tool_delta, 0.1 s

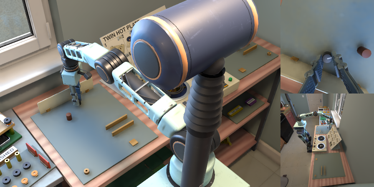R -303 1043 1131, 0 100 0, -17 0 -98, 25. Base. Camera 1085, -1 67 75, 100 1 0

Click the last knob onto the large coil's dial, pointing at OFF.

R517499480500500509475 B500500500
